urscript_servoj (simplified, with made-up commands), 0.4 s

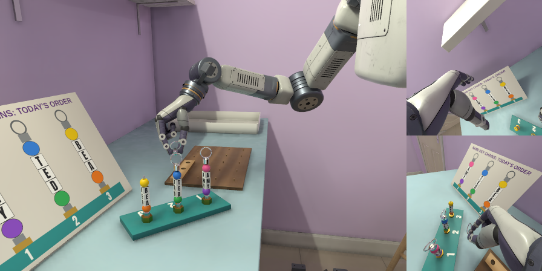R joints 21 38 -28 106 60 -65 13, 506 -141 134, -18 35 -92, 89 45 -1, 1, tips 15 36 125, 16 60 126, 6 44 65, -10 42 58, -22 41 52. L joints 101 10 -71 77 62 -97 61, 625 -19 495, 0 0 -100, -100 0 0, 96, tips 15 12 123, 21 -106 124, 4 -106 125, -13 -107 122, -28 -104 102. Torso joints 791. Camera 281 565 364, 21 -94 -26, -98 -21 -2
right: servoj([0.3641, 0.6591, -0.4845, 1.8566, 1.0415, -1.1405, 0.2255])
right: rq_move(251)
right: set_thumb([0.015, 0.036, 0.125])
right: set_index([0.016, 0.060, 0.126])
right: set_middle([0.006, 0.044, 0.065])
right: set_ring([-0.010, 0.042, 0.058])
right: set_little([-0.022, 0.041, 0.052])
left: servoj([1.7707, 0.1741, -1.2404, 1.3362, 1.0835, -1.6893, 1.0586])
left: rq_move(0)
left: set_thumb([0.015, 0.012, 0.123])
left: set_index([0.021, -0.106, 0.124])
left: set_middle([0.004, -0.106, 0.125])
left: set_ring([-0.013, -0.107, 0.122])
left: set_little([-0.028, -0.104, 0.102])
set_torso([0.791])

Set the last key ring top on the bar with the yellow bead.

right: servoj([0.5720, 0.4272, -0.5679, 1.5140, 1.2837, -1.2096, 0.0001])
right: rq_move(255)
right: set_thumb([0.016, 0.044, 0.122])
right: set_index([0.017, 0.051, 0.123])
left: servoj([1.7701, 0.1750, -1.2399, 1.3370, 1.0838, -1.6886, 1.0590])
